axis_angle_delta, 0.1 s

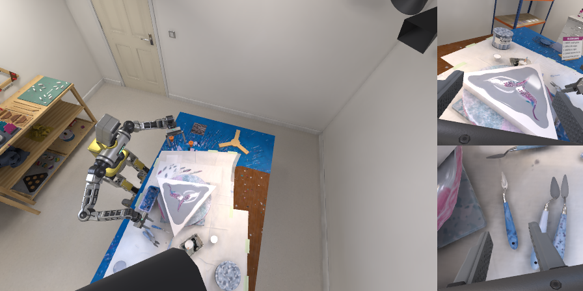R 505 -413 863, 57 -1 -82, -2 -100 0, 46. L 532 152 1205, 59 -75 -29, -79 -62 0, 110. Base. Camera 986 -613 2489, -9 55 -83, 96 27 7

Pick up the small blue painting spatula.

right position: 0.6 0.2 -2.5; rotation: 0.05 0.02 1.00 0.4; gripper: 4.2
left position: 0.0 0.0 0.0
base: 0.0 0.0 0.0
